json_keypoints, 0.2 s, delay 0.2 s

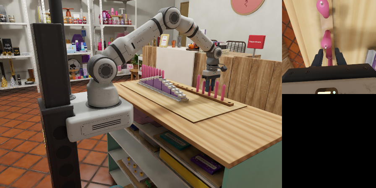R 725 -57 64, 0 0 -100, -100 0 0, 34. Base. Camera -245 -820 409, 50 81 -31, 85 -52 1
{"arm": {"points": [724.2, -57.0, 183.9, 751.5, -56.6, 64.0, 697.5, -56.5, 63.9]}, "base": [0.0, 0.0, 0.000]}

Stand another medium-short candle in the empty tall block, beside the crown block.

{"arm": {"points": [724.1, -56.9, 184.9, 739.4, -56.5, 65.0, 709.4, -56.3, 64.9]}}
